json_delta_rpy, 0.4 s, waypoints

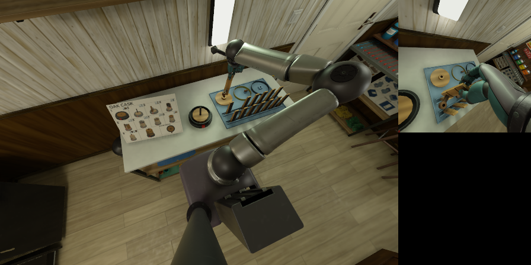R 520 -256 372, -3 2 -100, 66 -75 -3, 7, tips 15 35 124, 24 58 125, 6 57 125, -10 43 56, -22 42 51. Base. Camera -1 130 919, 41 -15 -90, -35 -94 0

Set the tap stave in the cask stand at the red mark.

{"arm": {"position": {"x": -32.9, "y": 39.2, "z": -18.2}, "rotation": {"roll": 0.4, "pitch": -0.5, "yaw": 30.0}, "grip": 0.00, "thumb": {"thumb_x": 0.1, "thumb_y": 8.2, "thumb_z": -2.3}, "index": {"index_x": -1.1, "index_y": -3.5, "index_z": -1.2}, "middle": {"middle_x": 0.4, "middle_y": -4.2, "middle_z": -1.8}, "ring": {"ring_x": -0.2, "ring_y": 0.3, "ring_z": -0.4}, "little": {"little_x": 0.7, "little_y": -0.9, "little_z": 0.6}}, "base": {"forward": 0.1, "left": 0.7, "turn_left": 0.0}}
